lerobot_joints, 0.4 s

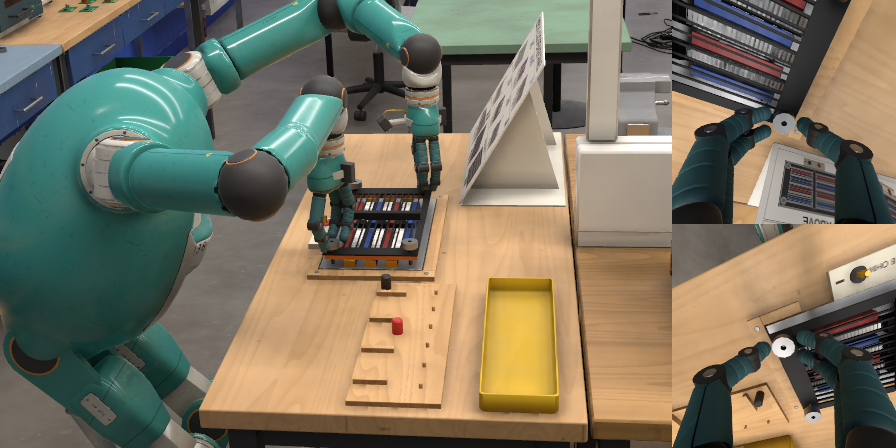R joints 112 74 -62 129 -74 95 -166, 391 -166 56, -1 0 -100, 38 93 0, 28, tips 0 -24 145, 12 22 146, -12 22 147. L joints 136 54 -98 91 -67 81 165, 539 93 56, 0 1 -100, -23 97 1, 28, tips 0 23 146, 12 -22 146, -12 -22 146. Torso joints 363. Base. Camera 575 -1830 779, -10 92 -39, 100 8 -6
{"right_j1.pos": 112.3, "right_j2.pos": 74.5, "right_j3.pos": -62.4, "right_j4.pos": 129.2, "right_j5.pos": -74.3, "right_j6.pos": 94.8, "right_j7.pos": -165.7, "right_grip.pos": 22, "right_thumb_x.pos": 0.0, "right_thumb_y.pos": -23.6, "right_thumb_z.pos": 144.9, "right_index_x.pos": 11.5, "right_index_y.pos": 21.9, "right_index_z.pos": 146.3, "right_middle_x.pos": -11.5, "right_middle_y.pos": 21.7, "right_middle_z.pos": 146.6, "left_j1.pos": 136.4, "left_j2.pos": 54.0, "left_j3.pos": -97.8, "left_j4.pos": 90.9, "left_j5.pos": -67.5, "left_j6.pos": 80.7, "left_j7.pos": 164.8, "left_grip.pos": 22, "left_thumb_x.pos": 0.0, "left_thumb_y.pos": 23.0, "left_thumb_z.pos": 145.7, "left_index_x.pos": 11.5, "left_index_y.pos": -22.2, "left_index_z.pos": 146.1, "left_middle_x.pos": -11.5, "left_middle_y.pos": -21.7, "left_middle_z.pos": 146.4, "t1.pos": 363.4, "forward.pos": 0.0, "left.pos": 0.0, "turn_left.pos": 0.0}

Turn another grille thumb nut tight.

{"right_j1.pos": 112.0, "right_j2.pos": 74.5, "right_j3.pos": -62.7, "right_j4.pos": 129.1, "right_j5.pos": -74.7, "right_j6.pos": 94.5, "right_j7.pos": -163.0, "right_grip.pos": 16, "right_thumb_x.pos": 0.0, "right_thumb_y.pos": -22.6, "right_thumb_z.pos": 145.0, "right_index_x.pos": 11.5, "right_index_y.pos": 15.9, "right_index_z.pos": 146.3, "right_middle_x.pos": -11.5, "right_middle_y.pos": 14.1, "right_middle_z.pos": 146.7, "left_j1.pos": 135.9, "left_j2.pos": 54.0, "left_j3.pos": -97.4, "left_j4.pos": 90.9, "left_j5.pos": -67.9, "left_j6.pos": 80.8, "left_j7.pos": 161.6, "left_grip.pos": 14, "left_thumb_x.pos": 0.0, "left_thumb_y.pos": 20.1, "left_thumb_z.pos": 144.8, "left_index_x.pos": 11.5, "left_index_y.pos": -16.2, "left_index_z.pos": 146.1, "left_middle_x.pos": -11.5, "left_middle_y.pos": -14.3, "left_middle_z.pos": 146.4, "t1.pos": 363.4, "forward.pos": 0.1, "left.pos": 0.0, "turn_left.pos": 0.0}
